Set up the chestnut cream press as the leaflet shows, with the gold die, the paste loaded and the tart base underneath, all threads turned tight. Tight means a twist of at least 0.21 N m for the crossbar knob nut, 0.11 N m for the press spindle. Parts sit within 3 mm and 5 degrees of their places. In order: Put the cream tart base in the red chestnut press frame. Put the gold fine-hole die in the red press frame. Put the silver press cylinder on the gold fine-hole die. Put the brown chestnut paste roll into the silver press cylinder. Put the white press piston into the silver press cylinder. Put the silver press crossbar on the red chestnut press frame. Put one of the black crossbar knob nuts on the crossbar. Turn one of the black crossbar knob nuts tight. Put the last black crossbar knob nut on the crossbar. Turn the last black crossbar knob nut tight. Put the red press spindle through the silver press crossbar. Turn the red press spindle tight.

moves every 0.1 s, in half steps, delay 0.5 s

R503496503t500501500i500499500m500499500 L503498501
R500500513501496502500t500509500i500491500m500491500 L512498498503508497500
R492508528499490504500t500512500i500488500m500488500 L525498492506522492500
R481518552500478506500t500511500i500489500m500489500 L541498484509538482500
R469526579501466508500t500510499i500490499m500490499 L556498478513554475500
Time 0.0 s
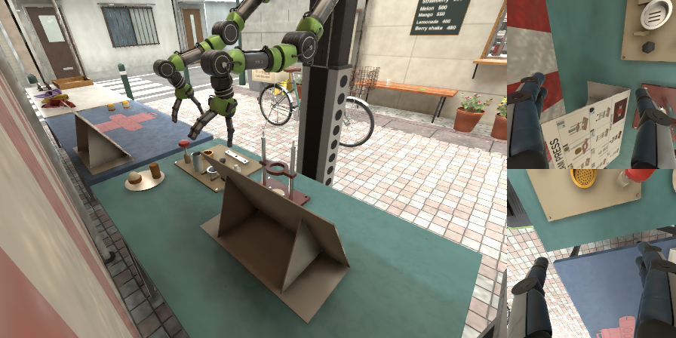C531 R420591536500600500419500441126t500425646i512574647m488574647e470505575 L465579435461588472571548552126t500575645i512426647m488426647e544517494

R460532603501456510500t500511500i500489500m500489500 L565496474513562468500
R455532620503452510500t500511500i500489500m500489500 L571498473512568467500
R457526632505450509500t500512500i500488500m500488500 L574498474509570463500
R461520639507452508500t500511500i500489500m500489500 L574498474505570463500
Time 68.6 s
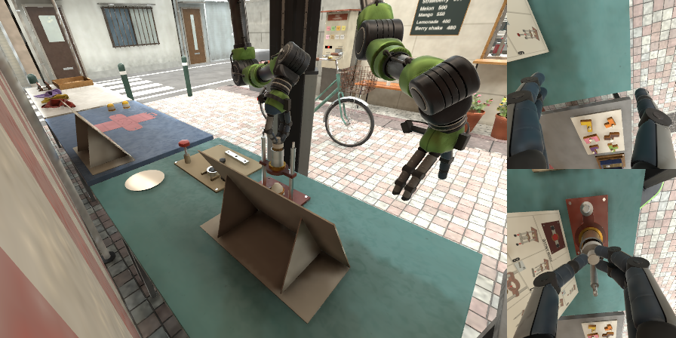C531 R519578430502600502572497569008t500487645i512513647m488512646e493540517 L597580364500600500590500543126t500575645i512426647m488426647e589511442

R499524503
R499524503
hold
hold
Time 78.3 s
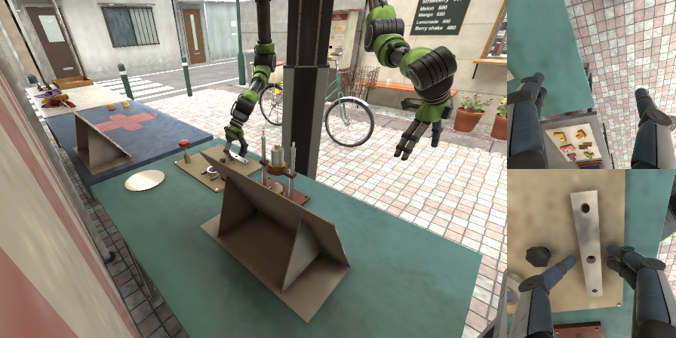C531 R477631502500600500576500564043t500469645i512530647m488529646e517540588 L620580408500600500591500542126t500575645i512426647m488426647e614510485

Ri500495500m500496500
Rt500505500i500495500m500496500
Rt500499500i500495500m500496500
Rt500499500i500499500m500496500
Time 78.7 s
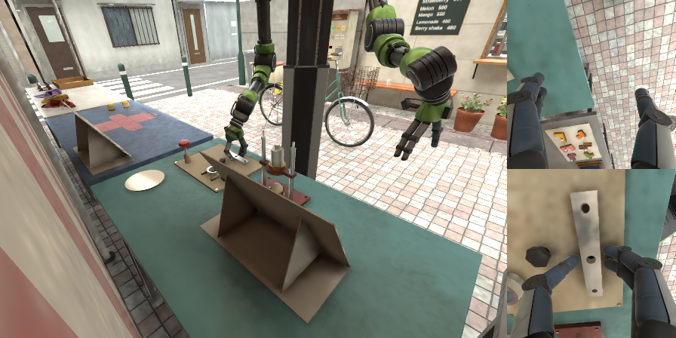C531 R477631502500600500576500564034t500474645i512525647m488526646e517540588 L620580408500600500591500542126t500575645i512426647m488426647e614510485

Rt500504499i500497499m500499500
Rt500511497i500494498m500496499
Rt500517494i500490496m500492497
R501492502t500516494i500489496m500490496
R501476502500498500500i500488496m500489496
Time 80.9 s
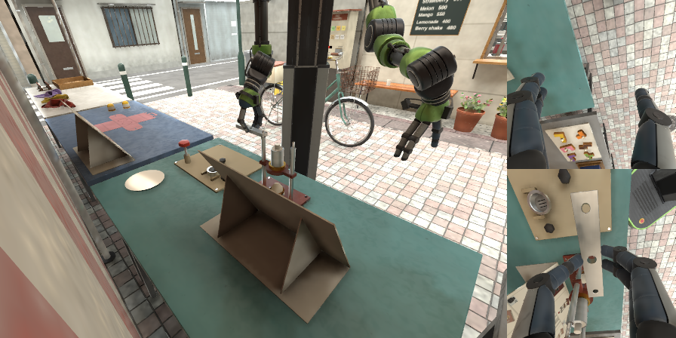C531 R497586475500600500574500567023t500480645i512520647m488520646e512541573 L620580407500600500591500542126t500575645i512426647m488426647e614510485

R560462380501498497500
R550482395
R538504418501498497500
R524518446
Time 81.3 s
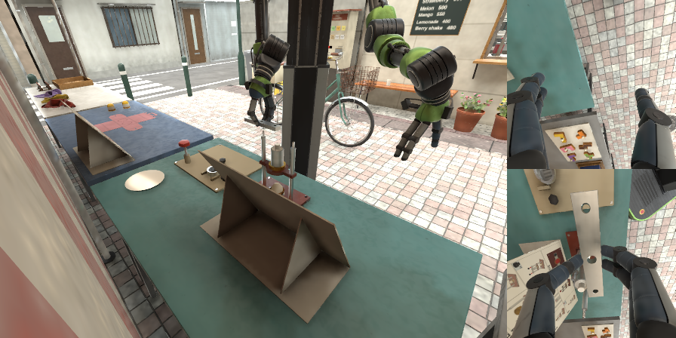C531 R508571455500600500573500568023t500480645i512520647m488520646e514539553 L620580407500600500591500542126t500575645i512426647m488426647e614510485

R512524471499498498500
R503520491
hold
hold
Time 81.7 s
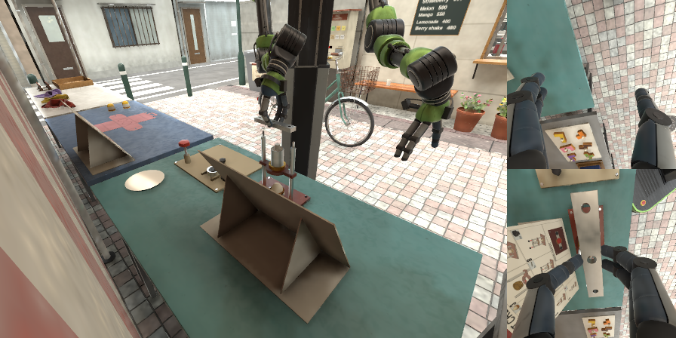C531 R517566436501600501573498569023t500480645i512520647m488520646e518532533 L621580407500600500591500542126t500575645i512426647m488426647e614510485

R499500503
hold
hold
hold
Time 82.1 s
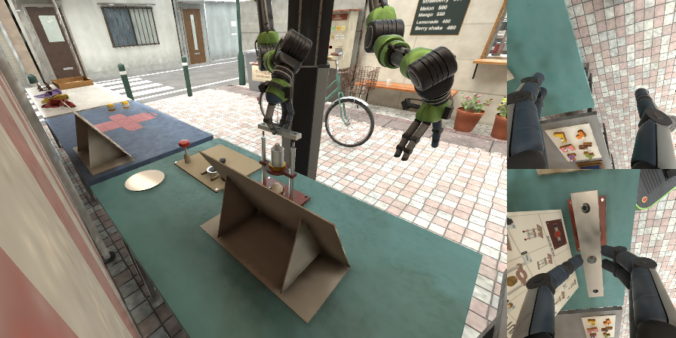C531 R520570431502600501572498569023t500480645i512520647m488520646e519528527 L621580407500600500591500542126t500575645i512426647m488426647e614511486

hold
hold
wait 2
R497500503
R494504502500502500500
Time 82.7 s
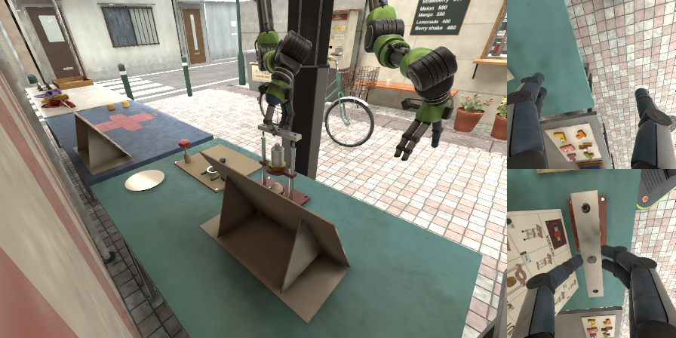C531 R520570431502600501572498569023t500480645i512520647m488520646e519528527 L621580407500600500591500542126t500575645i512426647m488426647e614510485

R494508502t500513496m500488496
R496512501
R499516503
R499524503
R499528504
R499528504
R499518503
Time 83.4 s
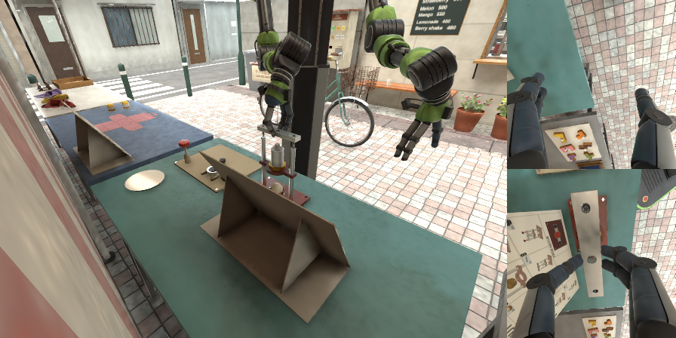C531 R519571431502600501573498569023t500480645i512520647m488520646e519528527 L621580407500600500591500542126t500575645i512426647m488426647e614510485

R499510503
hold
hold
hold
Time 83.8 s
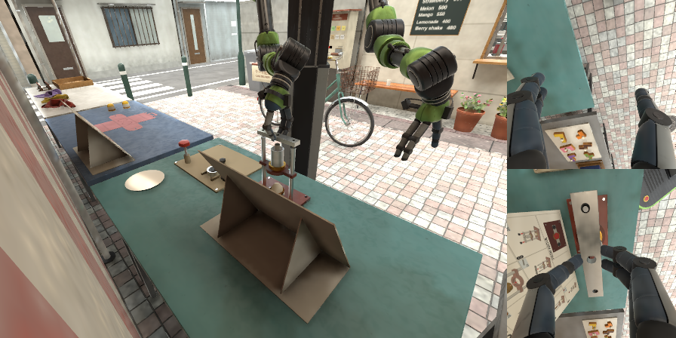C531 R519575431502600501573498569023t500480645i512520647m488520646e519529528 L621580407500600500591500542126t500575645i512426647m488426647e614510485

R499498503500502500500t500507498i500494498m500494498
Rt500501500i500499500m500499500
Rt500498500i500502500m500502500
Rt500497500i500503500m500503500
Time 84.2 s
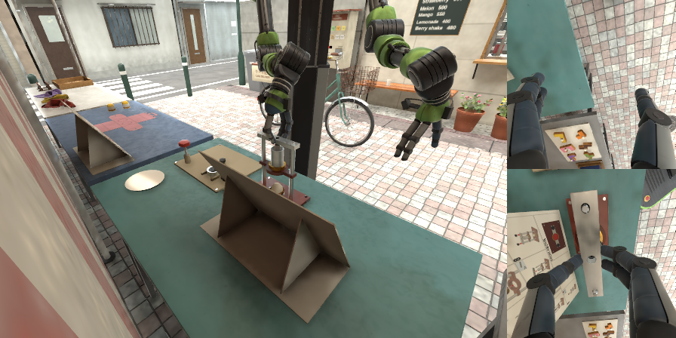C531 R519578431502600501573498569023t500480645i512520646m488520646e519529528 L621580407500600500591500542126t500575645i512426647m488426647e614510485

Rt500496500i500504500m500504500
R501496502t500492500i500508500m500507500
R501482502
R497464505
R480448515501494497500m500502500
R456442527501488497500
